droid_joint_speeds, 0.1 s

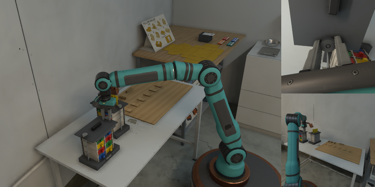R joints -17 17 79 0 84 108, 798 220 210, 0 0 -100, 100 -3 0, 26. Base. Camera 350 1400 1045, 18 -86 -48, -98 -20 -2

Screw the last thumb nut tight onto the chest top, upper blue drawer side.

[-0.01, 0.00, 0.01, -0.01, 0.00, 2.11, 0.85, 0.000, 0.000, 0.00]
